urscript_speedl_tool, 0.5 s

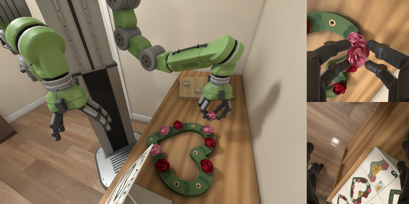R -243 303 307, 0 100 0, 98 0 18, 126, tips 18 -74 147, 18 74 147, -18 74 147, -18 -74 147. L 206 394 432, 0 100 1, 100 0 -3, 22, tips 19 20 145, 18 -19 145, -18 -20 145, -18 20 145. Base. Camera 512, -5 58 81, 100 8 0

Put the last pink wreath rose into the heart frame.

speedl(in_tool([-0.001, 0.000, 0.000, 0.00, 0.00, 0.00]), a=5) # right
rq_move(0) # right
set_thumb([0.000, 0.000, 0.000]) # right
set_index([0.000, 0.000, 0.000]) # right
set_middle([0.000, 0.000, 0.000]) # right
set_ring([0.000, 0.000, 0.000]) # right
speedl(in_tool([-0.225, -0.094, -0.002, 0.01, 0.00, 0.33]), a=5) # left
rq_move(241) # left
set_thumb([0.000, -0.002, 0.000]) # left
set_index([0.000, 0.002, 0.001]) # left
set_middle([0.000, 0.002, 0.000]) # left
set_ring([0.000, -0.002, 0.000]) # left
set_base([0.000, 0.000, 0.000])
